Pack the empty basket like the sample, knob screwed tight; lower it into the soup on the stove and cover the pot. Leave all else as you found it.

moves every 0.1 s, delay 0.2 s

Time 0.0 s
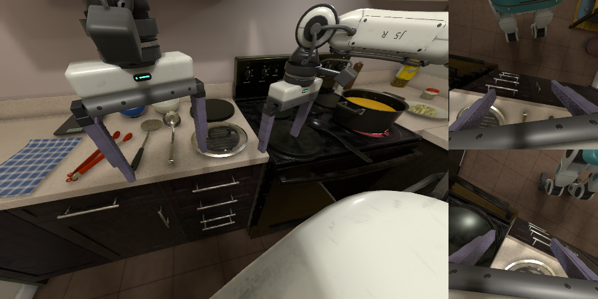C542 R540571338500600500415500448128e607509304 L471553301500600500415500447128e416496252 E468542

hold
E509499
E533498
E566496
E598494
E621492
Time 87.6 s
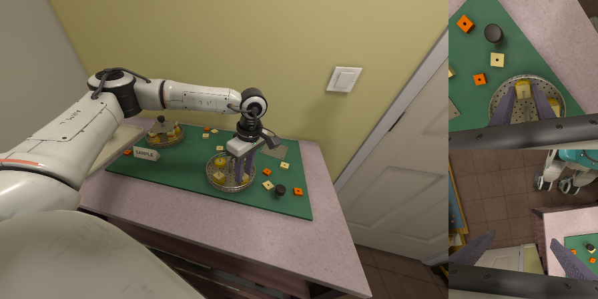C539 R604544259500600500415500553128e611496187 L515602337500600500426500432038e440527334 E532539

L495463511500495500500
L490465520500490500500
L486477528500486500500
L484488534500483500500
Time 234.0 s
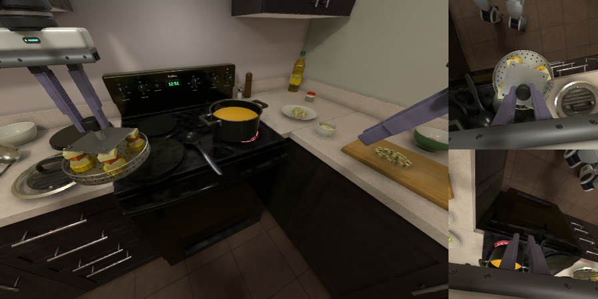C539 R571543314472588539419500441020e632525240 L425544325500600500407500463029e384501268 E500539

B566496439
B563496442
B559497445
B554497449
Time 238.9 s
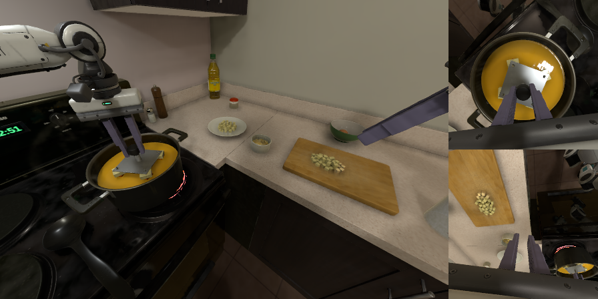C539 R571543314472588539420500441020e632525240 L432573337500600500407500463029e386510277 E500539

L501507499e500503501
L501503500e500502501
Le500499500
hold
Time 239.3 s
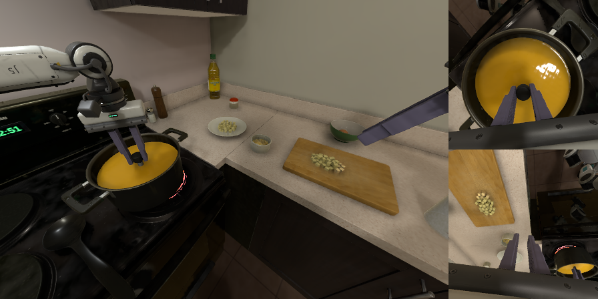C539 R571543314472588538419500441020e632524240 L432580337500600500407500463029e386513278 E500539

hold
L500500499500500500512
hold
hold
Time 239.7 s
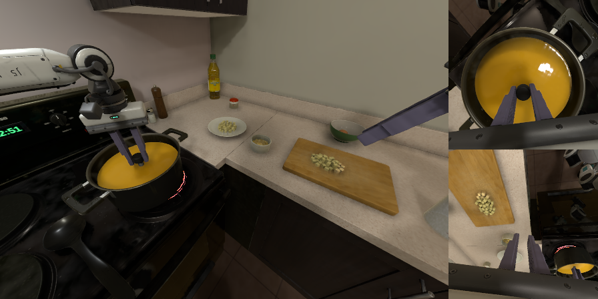C539 R571543314472588539420500441020e632525240 L432580337500600500407500463029e386513278 E500539

hold
L500499500
L500491500
L499479500
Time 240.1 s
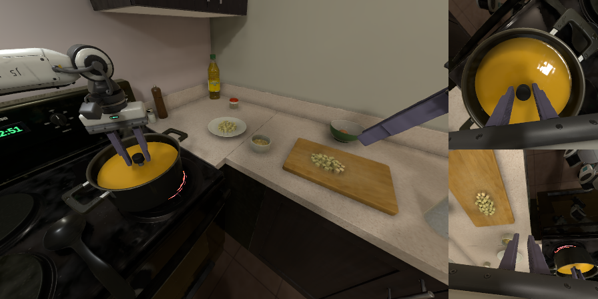C539 R571543314472588539420500441020e632525240 L432580337500600500407500463041e385513278 E500539

L494466500500497500500
L488461500500493500500
L478472501500488500500
L470488501499484500500e493496490
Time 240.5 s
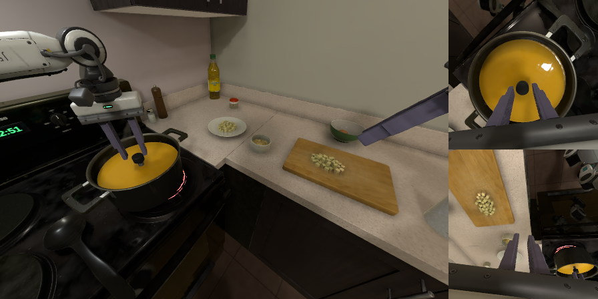C539 R571543314472588539419500441020e632525240 L430569337500600500408500460041e386509276 E500539

L466497501499482500500
L465499502500481500500
L465501502500481501500
L466501501500482501500
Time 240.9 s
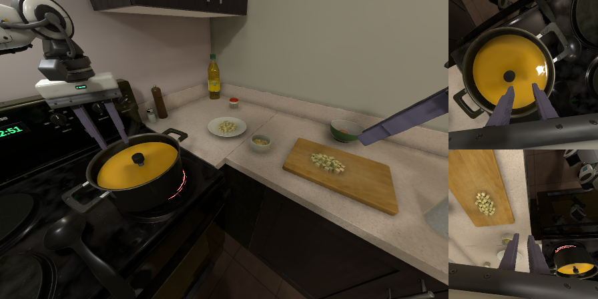C539 R571543314472588539420500441020e632525240 L417564337501600500421500439041e382509271 E500539

L466500501500482501500
L466500501500481500500
L466502502500481500500
L466504502500482501500e496501494
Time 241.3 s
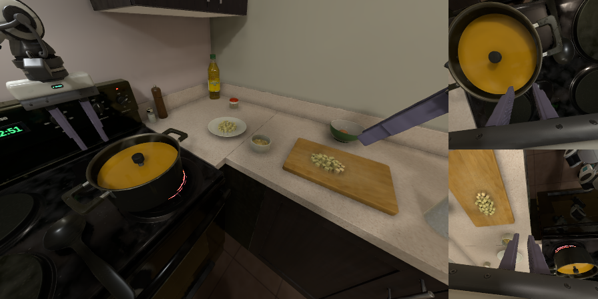C539 R571543314472588539420500441020e632525240 L402564338500600500441500419041e378511268 E500539

L466506502500482501500
L467508502501482500500
L466514501500482500500
L466517501500482501500
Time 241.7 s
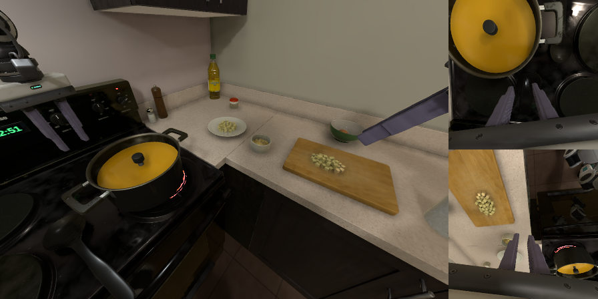C539 R571543314472588539420500441020e632525240 L387566339500600500466500406041e376512266 E500539

L466520502500481501500
L468523502500482500500
L473520501500486500500
L481514501501490501500
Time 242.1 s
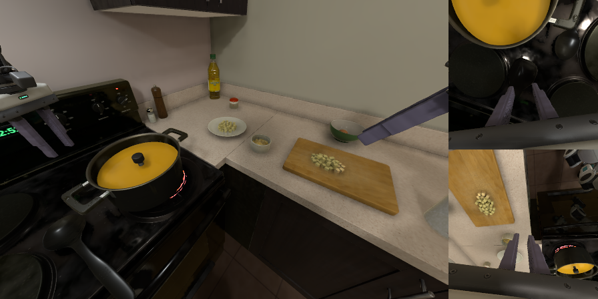C539 R571543314472588539420500441020e632525240 L372574340500600500495500400041e374517266 E500539

L491507500501495501500
L498502500
hold
hold
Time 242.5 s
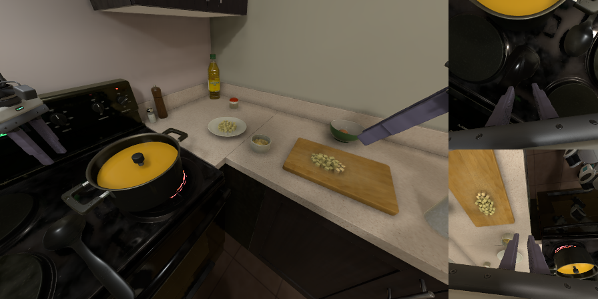C539 R571543314472588539419500441020e632525240 L365579340500600500507500400041e373519266 E500539

hold
hold
L500500501
hold
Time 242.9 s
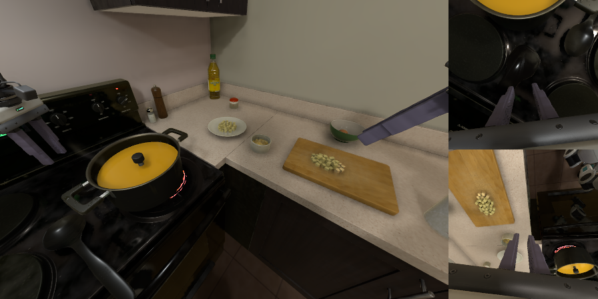C539 R571543314472588539419500441020e632525240 L365579340500600500507500400041e373519266 E500539

hold
hold
B500500503
B500500510
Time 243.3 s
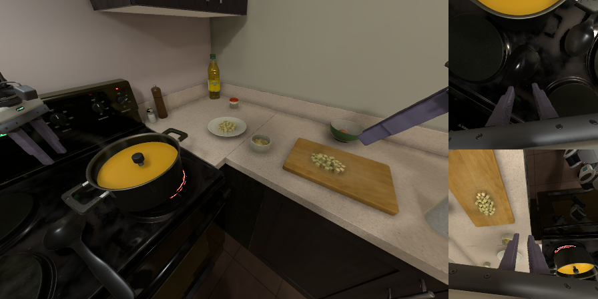C539 R571543314472588539420500441020e632525240 L365579341500600500507500400041e374519266 E500539

B500500521
R499500500 B500500532
L499500499500499500500 B500500542
R499500501 L499500499 B500500550
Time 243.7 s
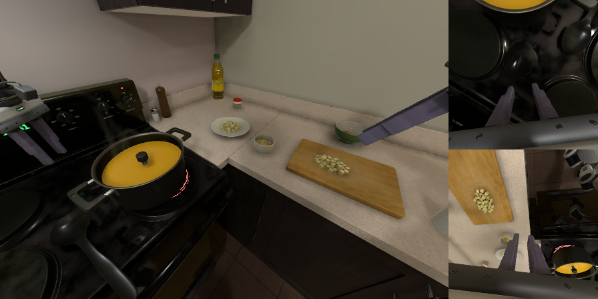C539 R571543314472588539420500441020e631525242 L365579341500600500507500400041e373519264 E500539

B500500558
B500500565
L499500499 B500500571
R499500500 B500500575
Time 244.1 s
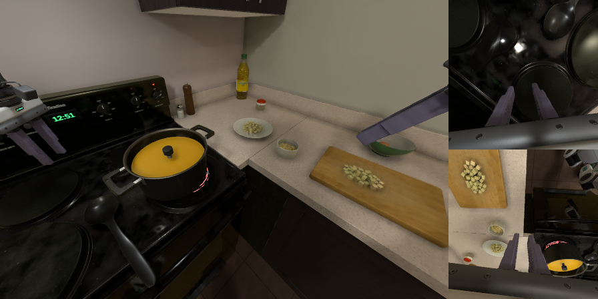C539 R571543314472588538420500441020e631524244 L365579340500600500508500400041e372519262 E500539

B500500577
B500500577
B500500576
B500500573
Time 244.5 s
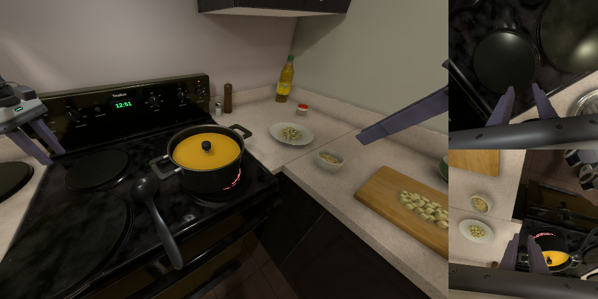C539 R570543314472588538420500441020e631524245 L365579340500600500508500400041e372519262 E500539

B500500569
B500500564
B500500558
B500500550
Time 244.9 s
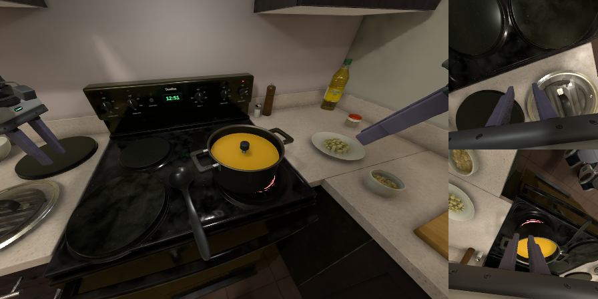C539 R570543314472588538420500441020e631524244 L365579340500600500508500400041e372519263 E500539

R501500499 L501500501 B500500540
B500500530
B500500519
R501500500 L501500500 B500500509
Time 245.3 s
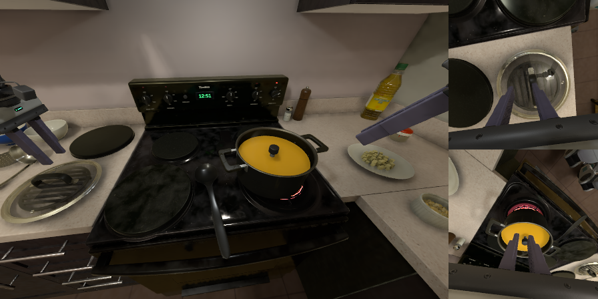C539 R571543314472588538419500441020e632524242 L365579340500600500508500400041e373519265 E500539

L501500501
R501500500
hold
hold
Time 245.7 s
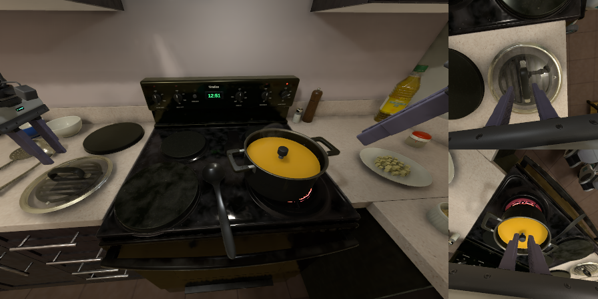C539 R571543314472588539419500441020e632525240 L365579341500600500508500400041e374519266 E500539

L498506499
L496512497
L494520495500501500500
L493525495
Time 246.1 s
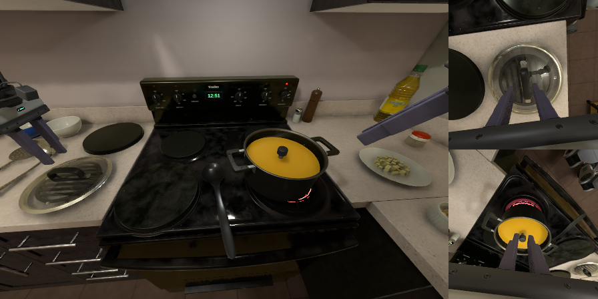C539 R571543314472588539419500441020e632525240 L364581340500600500508500400041e373520266 E500539

L496524497
L498520499
L500516500
L500512500
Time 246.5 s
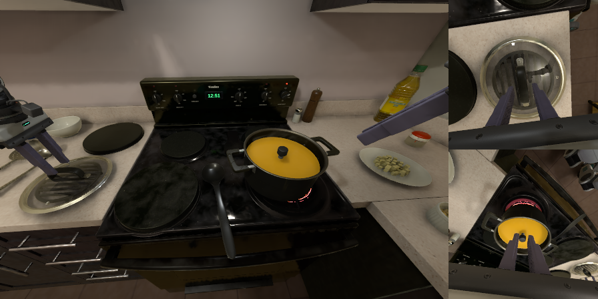C539 R571543314472588539420500441020e632525240 L363591339500600500507500400041e371524264 E500539

L500507500
hold
hold
hold
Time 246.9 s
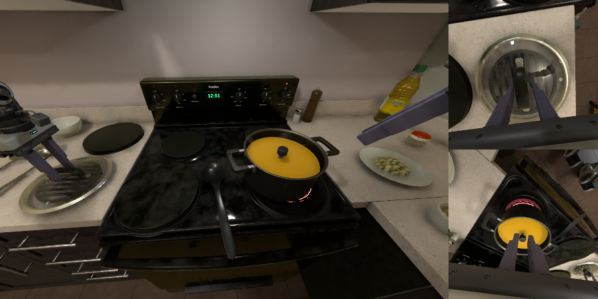C539 R571543314472588539419500441020e632525240 L362595339500600500507500400041e371525264 E500539

L500499500500500500467
hold
hold
hold
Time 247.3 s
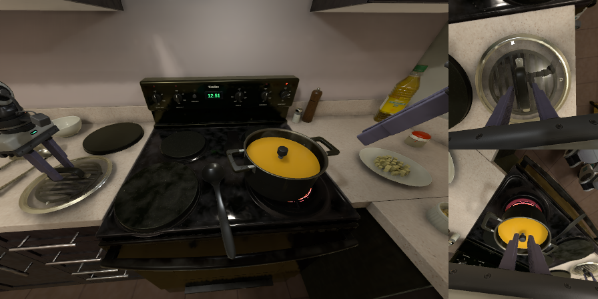C539 R571543314472588539419500441020e632525240 L362595339500600500507500400041e371525264 E500539

hold
hold
hold
hold
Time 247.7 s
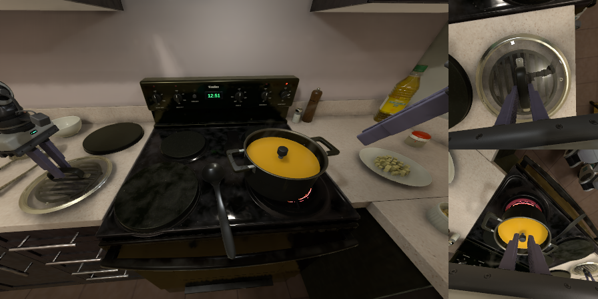C539 R571543314472588539420500441020e632525240 L362595339500600500507500400022e371525264 E500539

hold
hold
L500495500
L500486500
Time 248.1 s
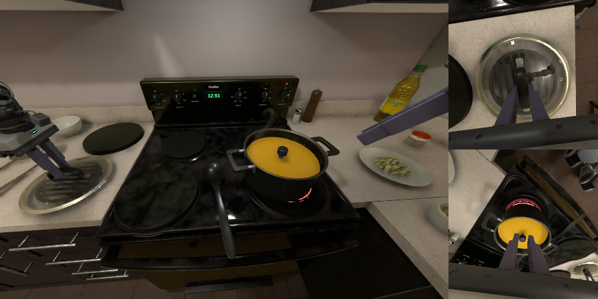C539 R571543314472588539420500441020e632525240 L362595339500600500507500400022e371525264 E500539

L504472501
L511460502
L522457502500498500500
L536466503500497500500e506484502
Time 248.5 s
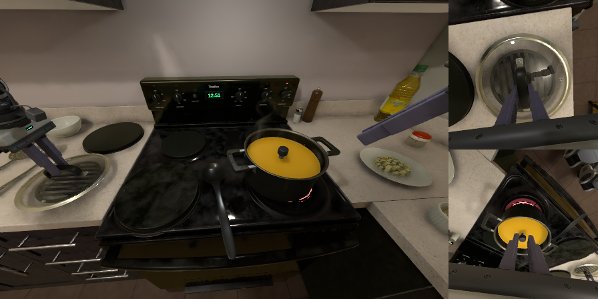C539 R571543314472588538420500441020e632525240 L363590338500600500507500400022e371523264 E500539

L546476504501497500500e506486503
L550482503500496500500e508488506
L551483503500496499500e510488509
L552483504500497500500e512488511
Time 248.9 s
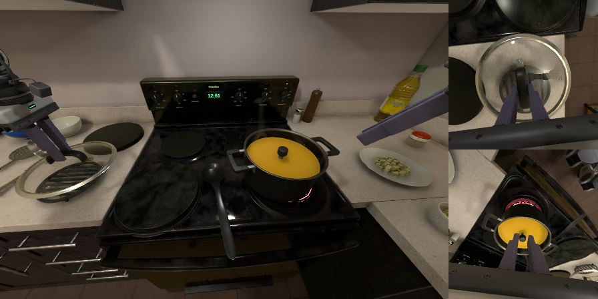C539 R571543314472588538419500441020e632525240 L380576340499600500512500401022e375516266 E500539

L552484504500496500500e514488513
L551484504500496500500e516488513
L551484505500496499500e519487514
L551483504500497499500e521486515
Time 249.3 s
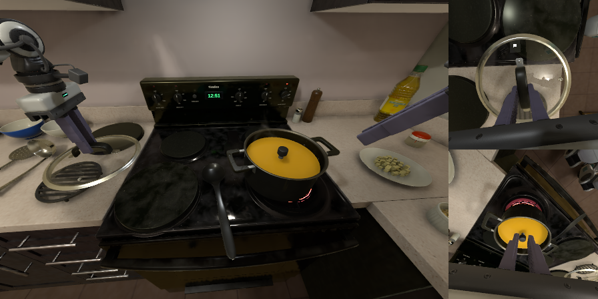C539 R571543314472588539419500441020e632525240 L402570341499600500519500402022e381511271 E500539

L551483504501497500500e523486515
L550483504501496500500e525486515
L550484504500496500500e528487516
L550484504500496500500e530488516
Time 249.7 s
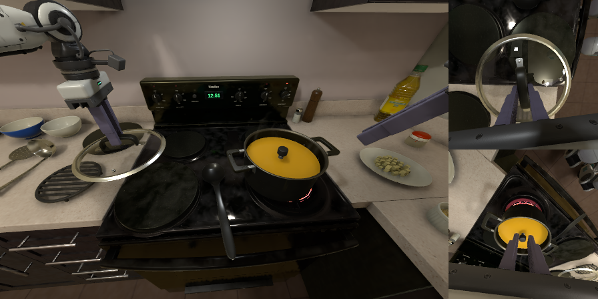C539 R571543314472588538419500441020e632524240 L425563343499600500525500403022e391504278 E500539

L543487503500497500500e528490513
L531489502501498500500e521493508
L518492501e512496504
L507495500e504498501
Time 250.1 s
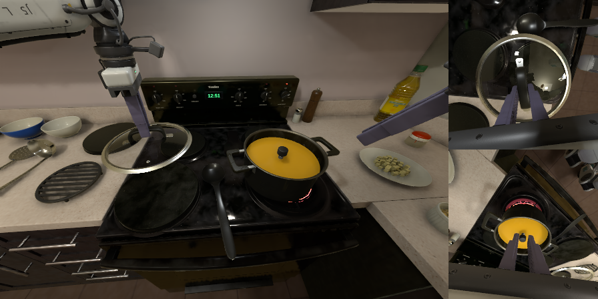C539 R571543314472588538419500441020e632525240 L445558344499600500530500405022e403501284 E500539

L501497500500500499500e501499500
Le500499500
hold
L500497499 B500500497
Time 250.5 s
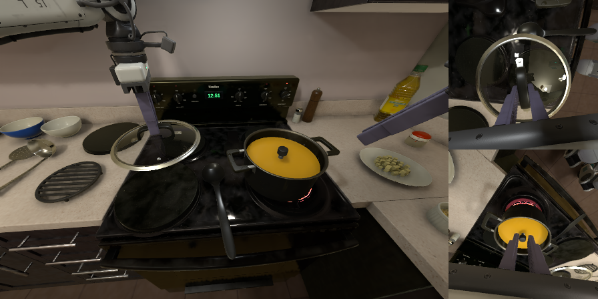C539 R571543314472588539420500441020e632524240 L448557345500600500531500405022e404500284 E500539

B500500489
B500500477
B500500465
R502500499 B500500454
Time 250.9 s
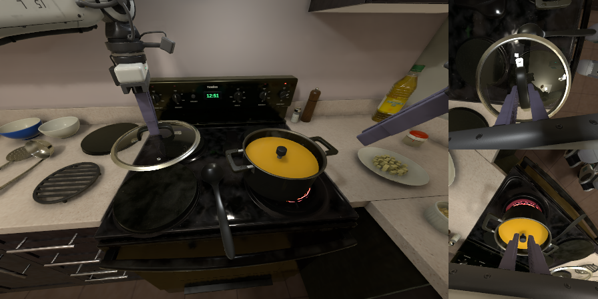C539 R571543314472588538419500441020e632525240 L448558345500600500531500405022e404500284 E500539

L502497499 B500500445
L502497500 B500500438
R501500499 B500500432
B500500427
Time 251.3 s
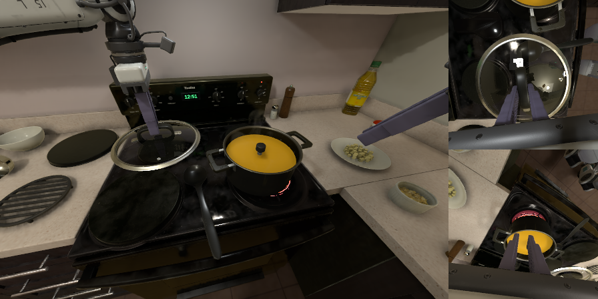C539 R571543314472588539419500441020e633525236 L448558345500600500531500405022e406500287 E500539

B500500425
B500500424
B500500426
B500500430
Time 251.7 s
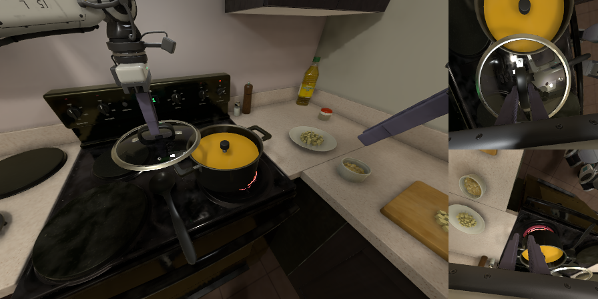C539 R571543314472588539419500441020e633525236 L448558345500600500531500405022e407500287 E500539

B500500436
B500500443
B500500451
B500500461
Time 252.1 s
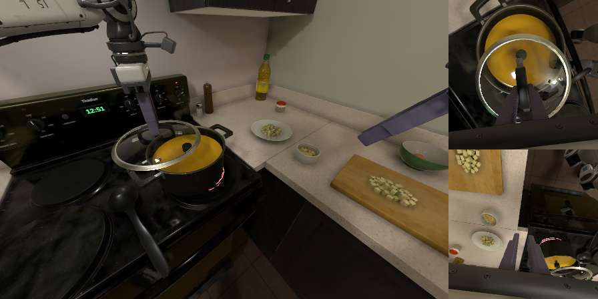C539 R571543314472588539419500441020e632525237 L448558345500600500531500405022e406500287 E500539

L499497499 B500500473
R499499499 B500500485
R498499500 L498497499
hold
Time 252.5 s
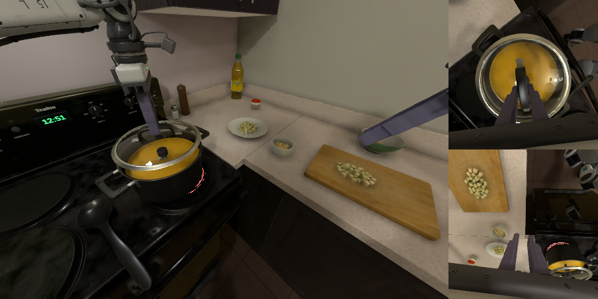C539 R571543314471588539419500441020e632525239 L448558345500600500531500405022e404500285 E500539

hold
hold
hold
L499502498
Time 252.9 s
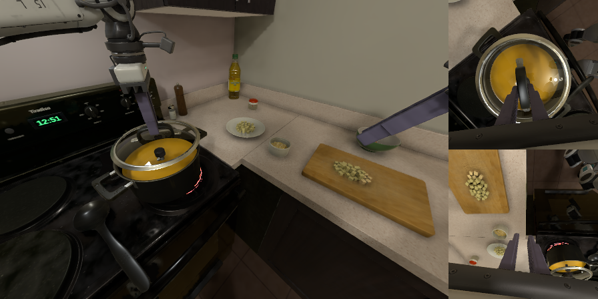C539 R571543314472588539420500441020e632525240 L448558345500600500531500405022e404500284 E500539

L497507497
L496509496
L496509497
L498509498
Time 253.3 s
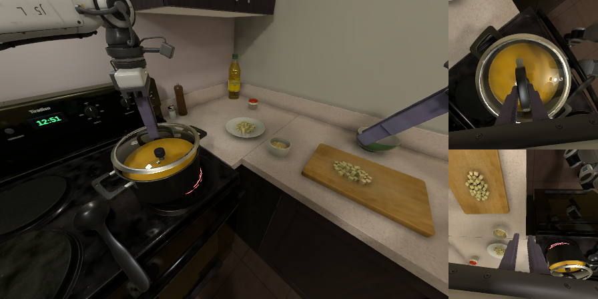C539 R571543314472588538420500441020e632525240 L447561344500600500531500405022e402502284 E500539

L500507499
L500505500
L500504500
L500501499
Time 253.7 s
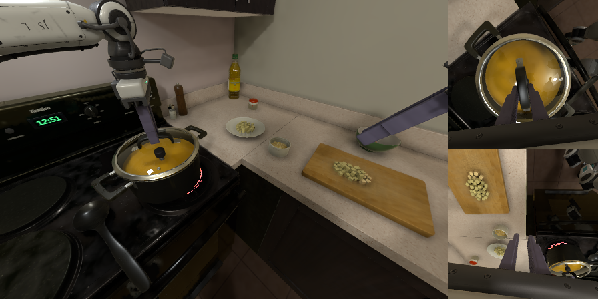C539 R571543314472588538420500441020e632525240 L446566344500600500531500405022e400503284 E500539

hold
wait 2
L500502500500500500532
hold
hold
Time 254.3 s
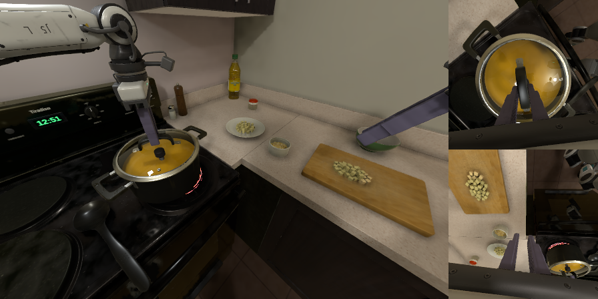C539 R571543314472588539419500441020e632525240 L446566344500600500531500405022e400504284 E500539

hold
L500501500
hold
hold
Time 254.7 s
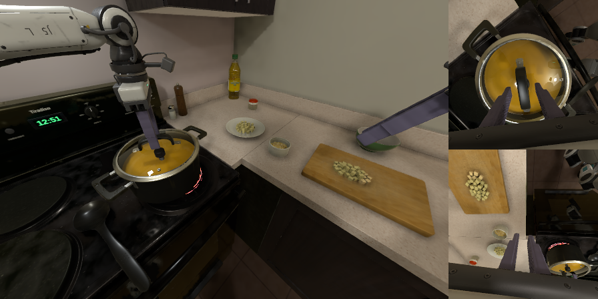C539 R571543314472588539419500441020e632525240 L446567344500600500531500405054e400504285 E500539

hold
L500497500
L500491500
L500482500
L500473500
L500468499
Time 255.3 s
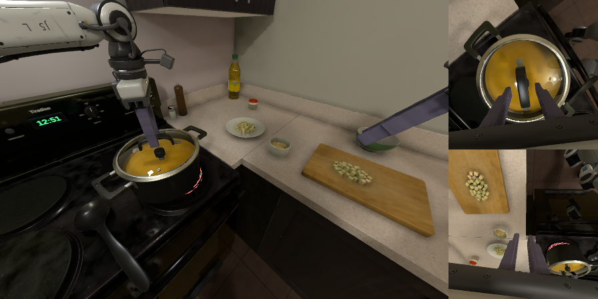C539 R571543314472588539419500441020e632525240 L446563344500600500531500405054e401502284 E500539

L500466500
L500471500
L500479500
L500488500
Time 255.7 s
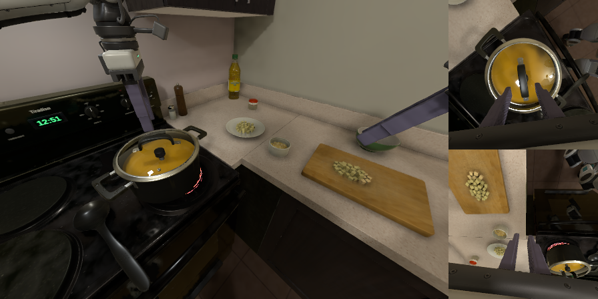C539 R571543314472588539419500441020e632525240 L446549344500600500531500405054e404498283 E500539

L500495500
hold
hold
hold
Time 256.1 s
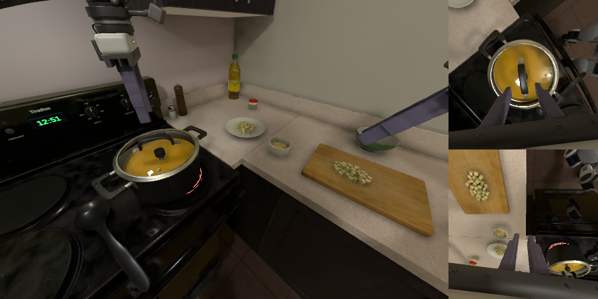C539 R571543314472588539420500441020e632525240 L446545344500600500531500405054e406497283 E500539

hold
hold
L499501500
hold
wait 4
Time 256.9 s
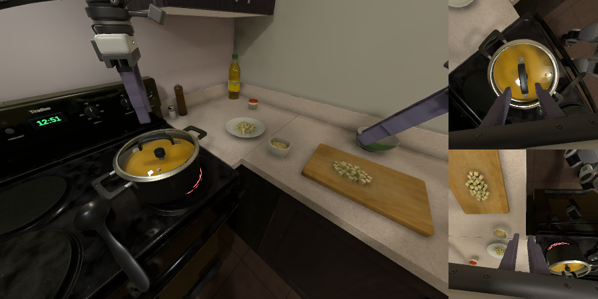C539 R571543314472588539420500441020e632525240 L446546344500600500531500405054e405497283 E500539

hold
hold
hold
hold
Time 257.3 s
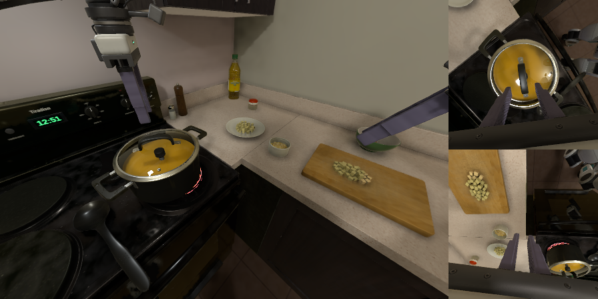C539 R571543314472588539419500441020e632525240 L446546344500600500531500405054e405497283 E500539

done
